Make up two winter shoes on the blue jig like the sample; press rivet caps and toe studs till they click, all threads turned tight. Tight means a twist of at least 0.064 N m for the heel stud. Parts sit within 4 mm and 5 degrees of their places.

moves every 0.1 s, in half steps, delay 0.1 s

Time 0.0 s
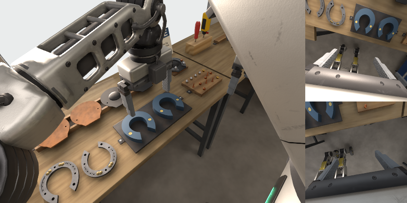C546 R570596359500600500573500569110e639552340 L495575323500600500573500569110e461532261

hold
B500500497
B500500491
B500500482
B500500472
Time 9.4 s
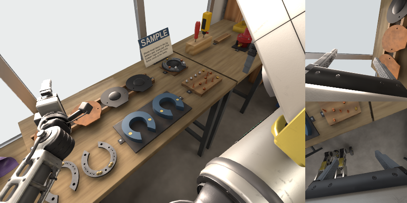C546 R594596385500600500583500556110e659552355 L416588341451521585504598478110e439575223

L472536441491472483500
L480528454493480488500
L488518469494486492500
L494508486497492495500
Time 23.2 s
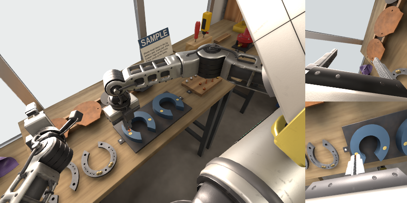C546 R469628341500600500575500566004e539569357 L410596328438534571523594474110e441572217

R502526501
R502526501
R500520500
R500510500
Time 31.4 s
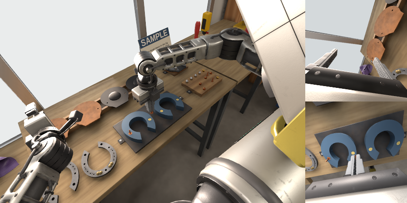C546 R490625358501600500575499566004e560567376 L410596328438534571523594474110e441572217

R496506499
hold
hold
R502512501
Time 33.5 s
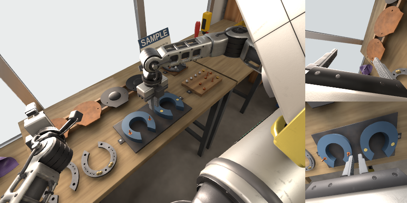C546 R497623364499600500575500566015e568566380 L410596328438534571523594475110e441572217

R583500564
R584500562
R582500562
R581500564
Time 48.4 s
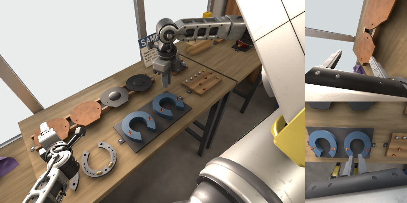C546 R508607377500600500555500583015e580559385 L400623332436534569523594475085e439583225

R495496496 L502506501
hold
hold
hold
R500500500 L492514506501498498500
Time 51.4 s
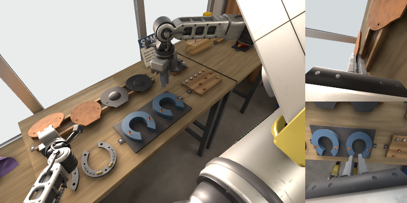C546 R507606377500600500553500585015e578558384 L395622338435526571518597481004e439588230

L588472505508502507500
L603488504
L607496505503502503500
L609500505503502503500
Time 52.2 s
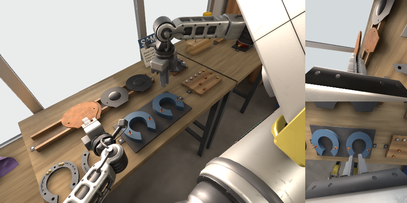C546 R507606377500600500553500585015e578558384 L436613340435517574511599487004e441597234

L608500503501500502500e528566559
L608500503501500502500
L609500505503500503500
L609502505
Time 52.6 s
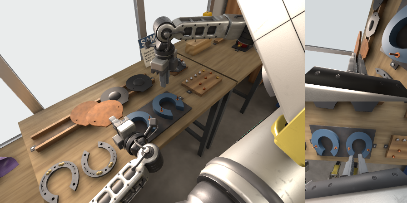C546 R507606377500600500553500585015e578558384 L460613340435514574509599489004e447612247

L603510504504500501500
L582532504e555544539
L558554503e539530516
L529558502e521518498
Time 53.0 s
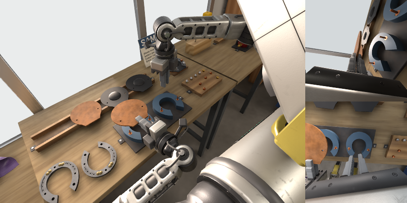C546 R507606377500600500553500585015e578557384 L482617341434512574508599491004e461625259

L508550500
L500528500
hold
L500500500499500502500
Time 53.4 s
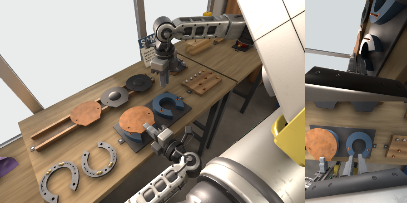C546 R506606376500600500553500585015e578558384 L486627341434512575508599492004e464628258

hold
hold
L500510500
L500520500500502500500
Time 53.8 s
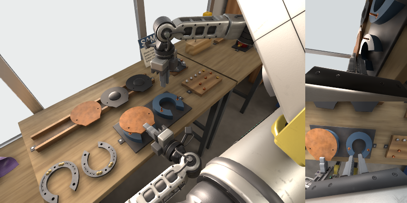C546 R507606377500600500553500585015e578558384 L486627341434512575507599491004e464628258

L500526500
L500524500
L499514498
hold
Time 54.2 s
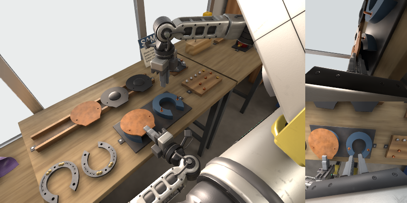C546 R507606377500600500553500585015e578558384 L486632341435512575507599491004e464628256

L500500500
hold
hold
hold
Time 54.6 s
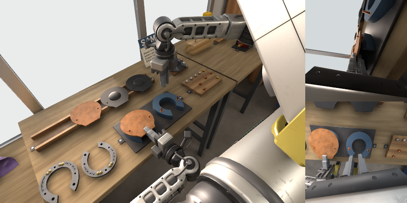C546 R507606377500600500553500585015e578558384 L486632341435511575507599491004e464628256

L500500500500500500511
hold
hold
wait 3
L500500500500500500512
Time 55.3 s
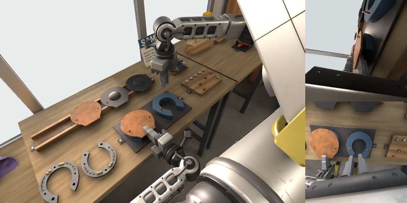C546 R507606377500600500553500585015e578558384 L486632341435511575507599491015e464628256

hold
hold
hold
L500500500500500500512
hold
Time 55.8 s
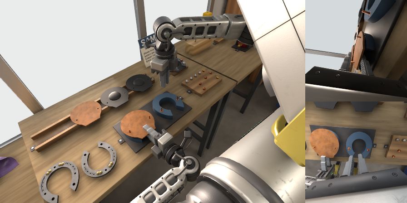C546 R507606377500600500553500585015e578558384 L486632341435511575507599491027e464628256

hold
hold
L506498495
L513496485
L516496480
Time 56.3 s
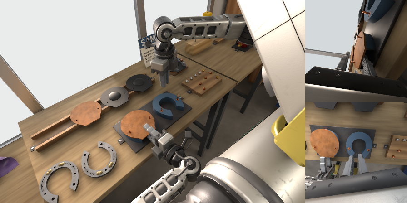C546 R507606377500600500553500585015e578558384 L487632340435511575507599491039e465628256

L516498480
L515484486
L508456494e508506500
L499430502e512508503
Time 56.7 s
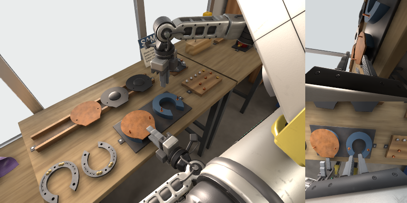C546 R507606377500600500553500585015e578558384 L490629337435512575507599491039e466630255

L494414507499500498500e521512508
L480422525495500496540e513506525
L461446553492502493540e495492544
L445472573488502490540e481480551
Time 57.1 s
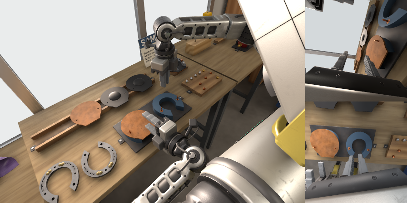C546 R507606376500600500553500585015e578557384 L487612341435515575510599488065e469631257

L438492584487502488521e478476546
L436504588485502487500e479474544
L434508587485502487500e480472546
L434508587486502485500e484470547
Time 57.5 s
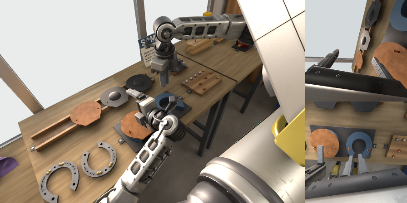C546 R507606376500600500553500585015e578558384 L473611359438529573518596478100e465627268

L434508587484502485500
L438518584485502487500
L444536575486502490500
L459550553490502491500
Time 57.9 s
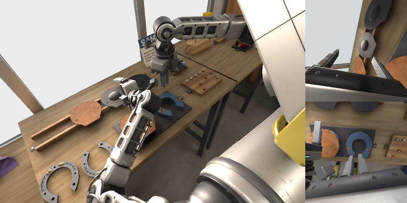C546 R507606377500600500553500585015e578557384 L460614378443543570527590467100e463620279

L478552525
L491542508
L498522501
hold
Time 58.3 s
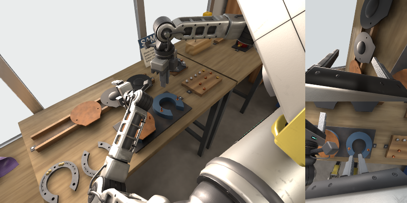C546 R507606376500600500553500585015e578558384 L455623383445547569530588464100e463620280

hold
hold
L494516507
L487530515498498499500
L484530520
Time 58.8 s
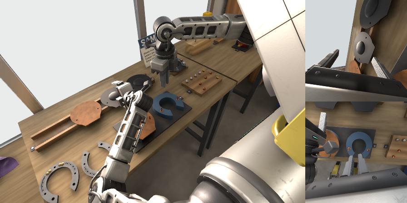C546 R507606376500600500553500585015e578558384 L455624384445547569529588464100e464620280

L483520522
L483516522
L484514520
L490510514
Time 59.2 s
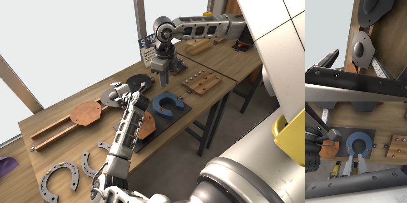C546 R507606377500600500553500585015e578558384 L451629388444547568530588463100e465620283

hold
hold
L501498498500500500460
hold
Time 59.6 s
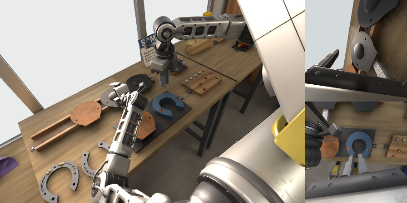C546 R507606377500600500553500585015e578558384 L450631390444547568530588463100e465619284

L500500500
hold
L500502500500500500470
L503508497
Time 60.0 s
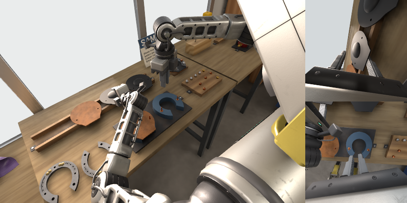C546 R507606377500600500553500585015e578558384 L450631390444547568530588463060e465619283

L506516493
hold
L501504498
hold
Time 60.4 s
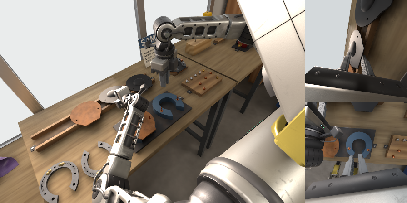C546 R507606377500600500553500585015e578558384 L451633389444548568530588463030e465620282

L500500500500500500470
hold
hold
hold
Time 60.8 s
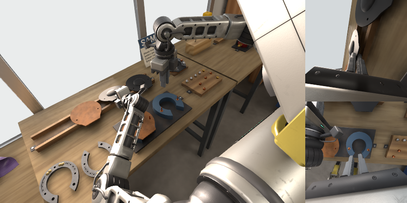C546 R507606376500600500553500585015e578558384 L451632389444547568530588464005e465620282

hold
hold
L500484500505500506500
L500460500511498512500
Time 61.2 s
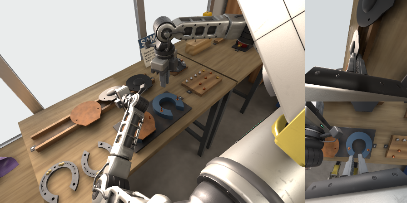C546 R507606376500600500553500585015e578558384 L450631389444545569529589465004e465620282

L500442500518498518500
L501426498523496519500
L512434481521496519500
L529452459516498515500
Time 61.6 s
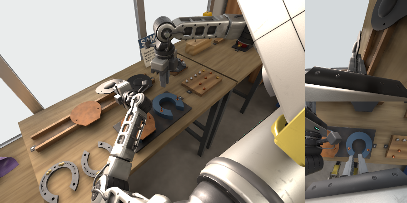C546 R507606377500600500553500585015e578558384 L451618389437527573518596480003e465621282

L549476435512500510500
L561492420507500506500e502524451
L566498413503498503500e505524449
L566498411503500503500
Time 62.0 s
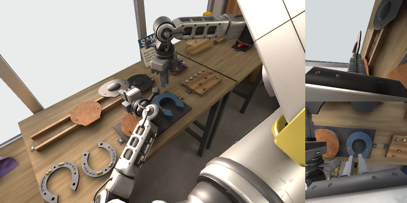C546 R507606377500600500553500585015e578558384 L462614374435517574511598487003e465625273

L566500413503500503500
L566500413503498503500
L566502413503498503500
L564510417503500503500e521518450
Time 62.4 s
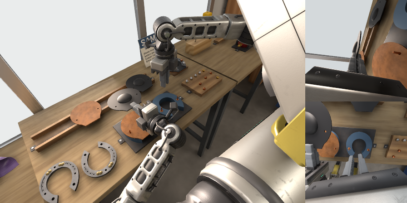C546 R507606377500600500553500585015e578558384 L476613354435514574509599489003e469630262

L552534432503500503500e515512450
L535556452
L519562477
L506552493
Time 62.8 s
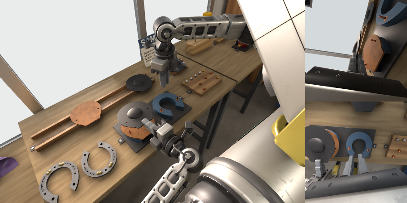C546 R507606377500600500553500585015e578558384 L486622341434512575508599491003e473634251

L500530500
hold
hold
hold
L502506499
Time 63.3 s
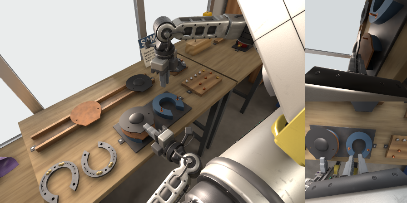C546 R507606377500600500553500585015e578558384 L486627341434512575508599491003e473634248

L503514497
L503518497
L501518498
L501514498500498500500
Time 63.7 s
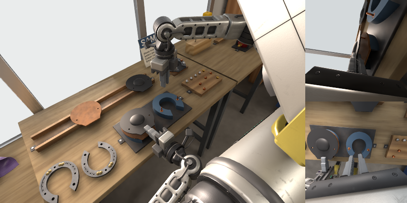C546 R507606377500600500553500585015e578558384 L487629340434512575508599491003e474634248

hold
hold
hold
L501492498
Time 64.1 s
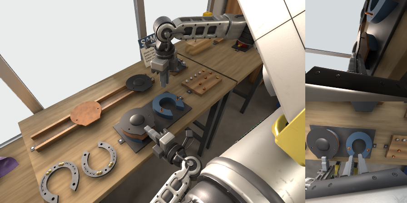C546 R507606377500600500553500585015e578558384 L487630340434509574505600492003e474634247

L501480498
L500480500
hold
hold
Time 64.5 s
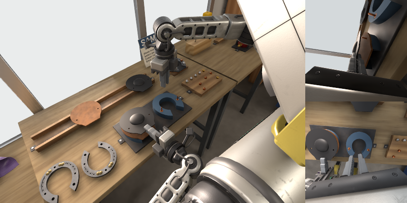C546 R507606377500600500553500585015e578558384 L487627340434512574508599491003e474634248

hold
L500506500
L500514500
L500518500
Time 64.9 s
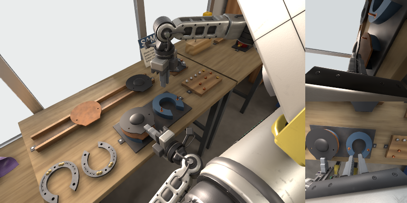C546 R507606377500600500553500585015e578558384 L487628340434512574508599491003e474634248

L500516500
L500510500
hold
hold
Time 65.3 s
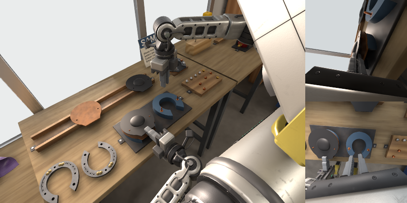C546 R507606377500600500553500585015e578558384 L487631340434512574508599491003e475634247

hold
L500500500500500500510
hold
hold
hold
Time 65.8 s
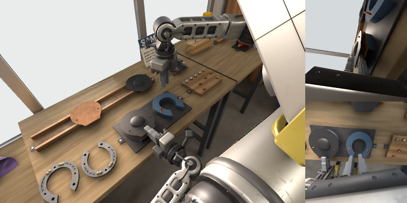C546 R507606377500600500553500585015e578558384 L487631340434512574508599491013e475634247

L500498500
L500496500
R510500509 L506494493
R526500524 L518494480e505504497
R546500541 L521482477e507504498
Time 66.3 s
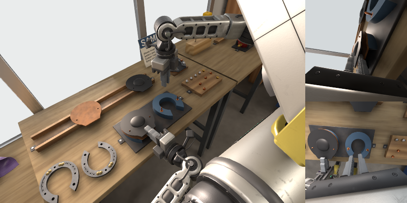C546 R508606378500600500553500585015e579558384 L488630339434512574508599491013e475634247

R563500554 L512458487e506502508
R573500563 L500436500e503500520
R576500566 L488422505e499500531
R573500563 L466428511497500497540e483492530
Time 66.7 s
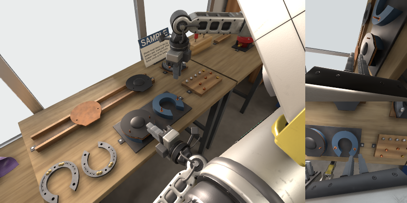C546 R522606390500600500553500585015e592558387 L489619337434512574508599491013e476635248

R570500560 L435452520495502496540
R559500553 L412476528493502494540
R542500540 L402492529492502493537
R526500524 L399500531492502493500
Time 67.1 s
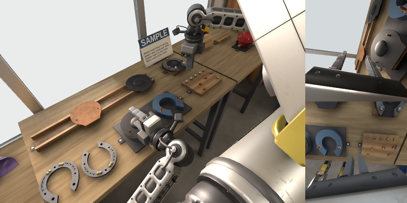C546 R536606403500600500553501585015e605560387 L474610342435518574511598487071e468631252

L399504531493502494500
L399504531492502493500
L399504531492504491500
R500500500 L402506529492504491500
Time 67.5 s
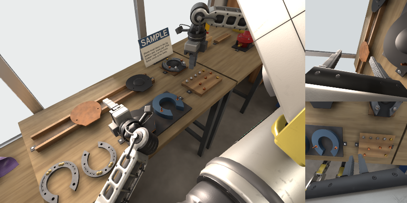C546 R538606405500600500553500585015e608560387 L452611349438525574516597480085e456621248

L402510529492502493500e462456493
L413526526492502493500
L434548520
L461560511497502497500
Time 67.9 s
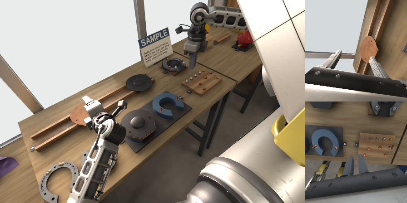C546 R539606405500600500553500585015e608560387 L432614355440533573521595475085e448612246

L486558506
L498540501
L502518499
hold
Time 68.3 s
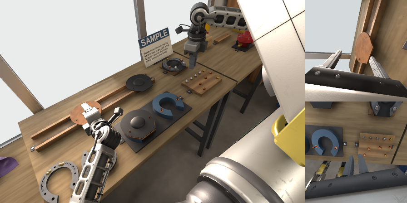C546 R539606405500600500553500585015e608560387 L428625356441534574521594474085e450614245

hold
L500500500
L494508505
L488522511500498500500
L484526518
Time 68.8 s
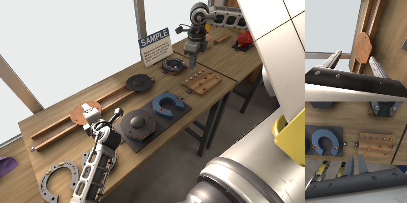C546 R539606405500600500553500585015e608560387 L428625356441534574521594474085e450615245

L481520523
L481514523
L483512522
L487508517
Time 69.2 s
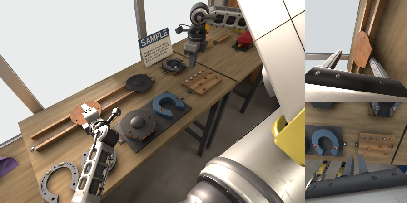C546 R538606405500600500553500585015e608560387 L424630361441534573521594474085e451616249

L493504508
hold
hold
L500500500500500500466
hold
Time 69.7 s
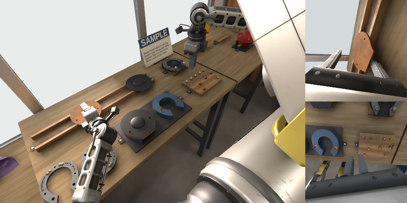C546 R539606405500600500553500585015e608560387 L422631363441534573521594474085e451617251

hold
hold
L501502498500500500474
L501506496
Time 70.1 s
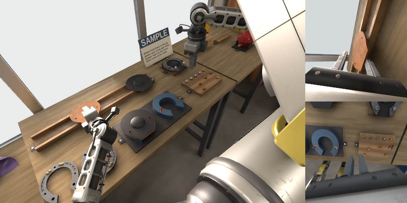C546 R539606405500600500553500585015e608560387 L422631363441534573521594474051e451617251

L501506498500500500475
hold
L502504499498500499500
hold
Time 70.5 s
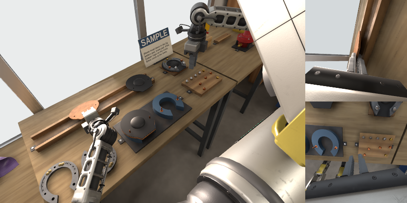C546 R539606405500600500553500585015e608560387 L422631363440533573521594475004e452617251

hold
hold
L502480499501500502500
L502452499507498506500
